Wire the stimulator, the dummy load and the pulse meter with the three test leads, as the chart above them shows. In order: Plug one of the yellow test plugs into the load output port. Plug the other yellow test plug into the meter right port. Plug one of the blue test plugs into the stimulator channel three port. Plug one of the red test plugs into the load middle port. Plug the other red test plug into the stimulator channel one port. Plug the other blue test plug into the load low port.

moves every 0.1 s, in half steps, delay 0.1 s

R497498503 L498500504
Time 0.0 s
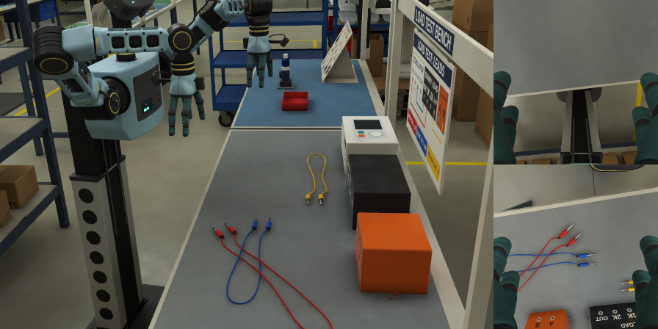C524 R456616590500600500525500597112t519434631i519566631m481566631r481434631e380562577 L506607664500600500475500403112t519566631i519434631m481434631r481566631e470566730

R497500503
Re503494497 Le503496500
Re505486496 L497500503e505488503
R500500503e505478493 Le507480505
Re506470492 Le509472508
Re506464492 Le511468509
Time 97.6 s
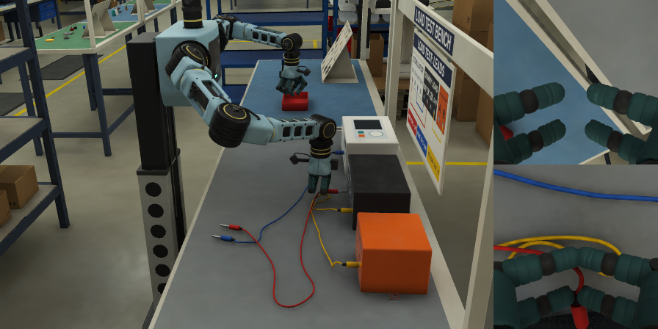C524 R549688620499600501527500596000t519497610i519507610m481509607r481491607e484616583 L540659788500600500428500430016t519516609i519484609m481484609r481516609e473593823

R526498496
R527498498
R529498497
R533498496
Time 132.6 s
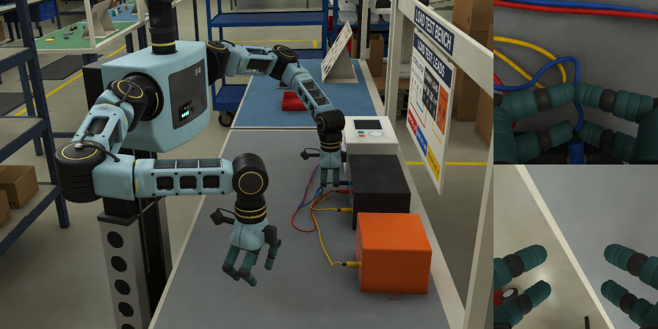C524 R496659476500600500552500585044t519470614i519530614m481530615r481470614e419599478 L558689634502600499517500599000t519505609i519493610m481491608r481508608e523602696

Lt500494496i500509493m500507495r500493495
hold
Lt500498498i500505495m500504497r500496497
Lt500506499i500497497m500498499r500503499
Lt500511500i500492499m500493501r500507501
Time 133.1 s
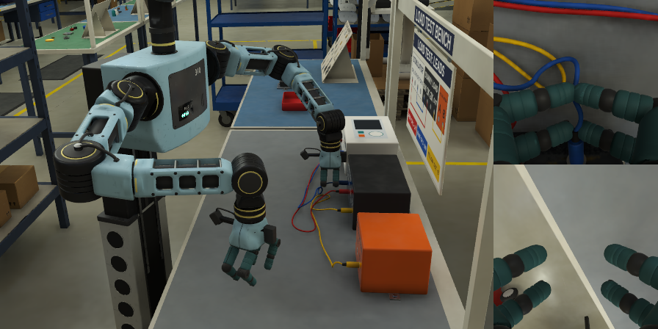C524 R496659476500600500552500585044t519470614i519530614m481530615r481470614e419599478 L558689634501600499517500599000t519505609i519493610m481491608r481509608e523602696

Lt500510501i500491500m500493501r500507501
Lt500506501m500494501r500507501
Lm500498500r500503500
Li500499500
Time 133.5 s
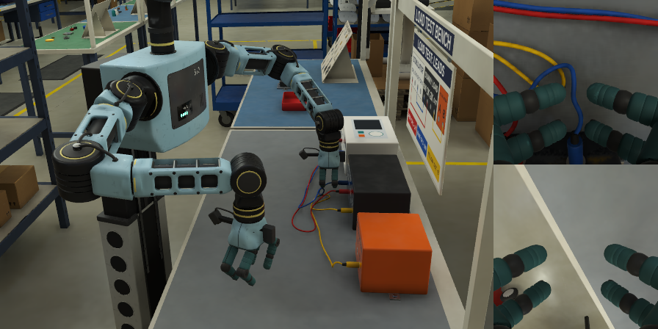C524 R495659477500600500552500585044t519470614i519530614m481530615r481470614e419599478 L557689634502600499517500599016t519516609i519484609m481484609r481516609e523602696

L498498501r500499500
L496488501
L491474502
L481456503
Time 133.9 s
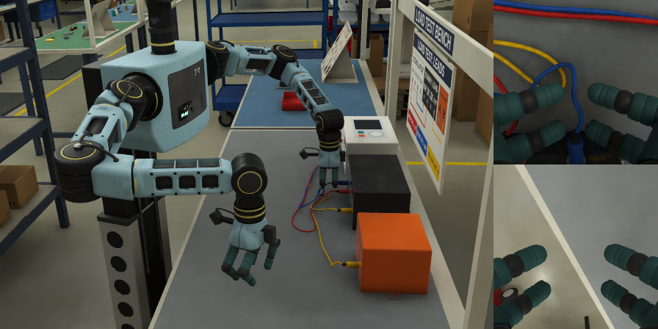C524 R496659476500600500552500585044t519470614i519530614m481530615r481470614e419599478 L557689634502600499517500599016t519516609i519484609m481484609r481516609e523602696

L470444505t500502500i500498500m500497500r500503500
L460444505
L453448506t500505500i500494500m500494500r500506500
L437440509501500502500t500507500i500493500m500493500r500507500
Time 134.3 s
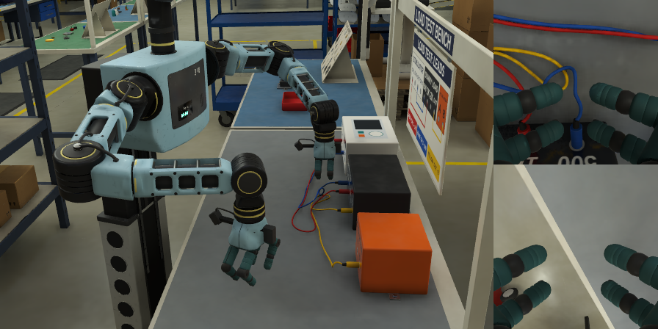C524 R496659476500600500552500585044t519470614i519530614m481530615r481470614e419599478 L553681635502600499517500599020t519518609i519482609m481481609r481518609e520600699

L420428511t500505500m500495500r500505500
L405418512t500506503i500493503m500494503r500506503
L403416512t500503502i500496502m500497502r500503502
L415426512t500506504i500494504m500494504r500506504
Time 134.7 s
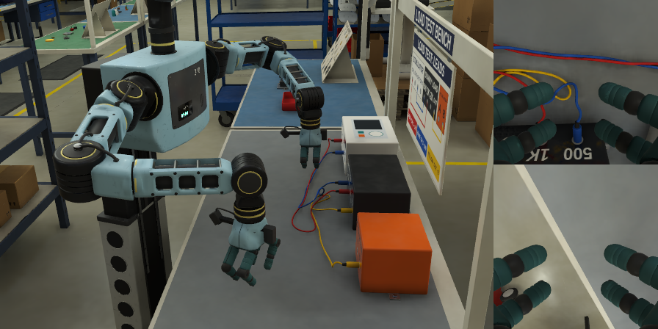C524 R496659476500600500552500585044t519470614i519530614m481530615r481470614e419599478 L539668636502600499517500599036t519526612i519474611m481474611r481526611e513595707

L434444509i500496503m500496503
L460466505t500503502
hold
Lm500499501
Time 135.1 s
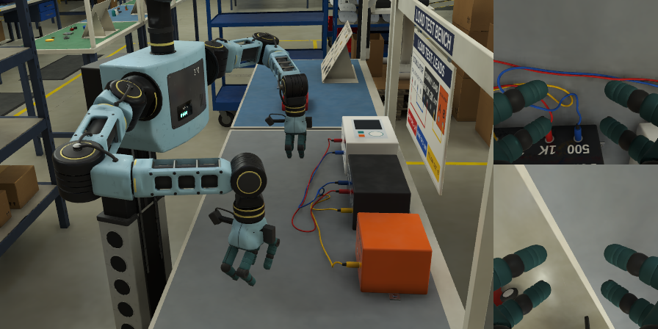C524 R496659476500600500552500585044t519470614i519530614m481530615r481470614e419599478 L531661637502600500517500599044t519530614i519470614m481471613r481530614e510593710

hold
hold
hold
hold
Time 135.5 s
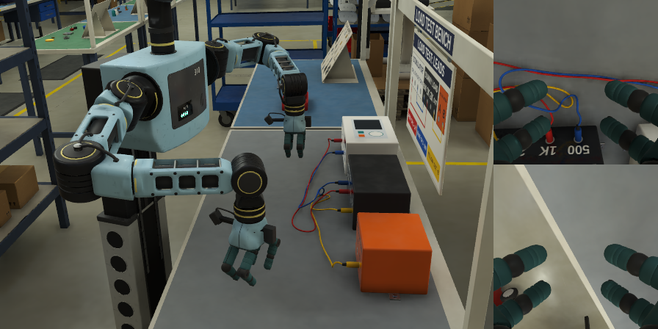C524 R496659476500600500552500585044t519470614i519530614m481530615r481470614e419599478 L531661637501600500517500599044t519530614i519470614m481470614r481530614e510593710

hold
L497498500
hold
hold
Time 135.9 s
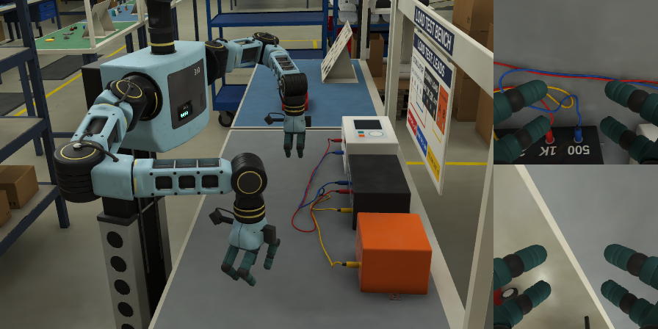C524 R496659476500600500552500585044t519470614i519530614m481530615r481470614e419599478 L531661637501600500517500599044t519530614i519470614m481470614r481530614e510593710

hold
hold
hold
hold
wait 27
done
